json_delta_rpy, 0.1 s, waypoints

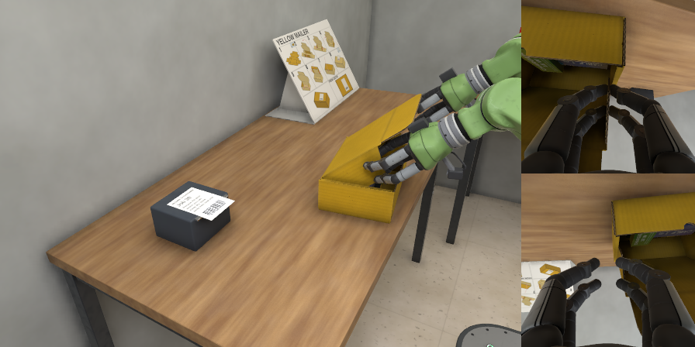R 443 -139 140, 77 5 -63, -3 100 4, 22, tips 18 -19 147, 18 19 147, -18 20 147, -18 -19 147. L 463 103 115, 78 5 -62, -10 99 -6, 0, tips 18 7 146, 18 -6 146, -18 -7 146, -18 6 146. Base. Camera 308 828 512, 44 -76 -48, -88 -48 -5

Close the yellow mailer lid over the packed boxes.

{"right": {"position": {"x": 61.1, "y": -29.5, "z": 17.4}, "rotation": {"roll": -3.0, "pitch": 21.2, "yaw": 1.8}, "thumb": {"thumb_x": 0.0, "thumb_y": -0.4, "thumb_z": 0.0}, "index": {"index_x": 0.0, "index_y": -0.8, "index_z": 0.0}, "middle": {"middle_x": 0.0, "middle_y": -0.5, "middle_z": 0.0}, "ring": {"ring_x": 0.0, "ring_y": -0.7, "ring_z": -0.6}}, "left": {"position": {"x": 0.9, "y": 0.6, "z": -0.2}, "rotation": {"roll": -0.3, "pitch": 0.1, "yaw": 0.3}, "thumb": {"thumb_x": 0.1, "thumb_y": -20.2, "thumb_z": -12.0}, "index": {"index_x": 0.0, "index_y": 28.1, "index_z": -17.1}, "middle": {"middle_x": 0.0, "middle_y": 30.0, "middle_z": -19.3}, "ring": {"ring_x": 0.0, "ring_y": -28.2, "ring_z": -18.1}}, "base": {"forward": 0.0, "left": 0.1, "turn_left": 0.0}}
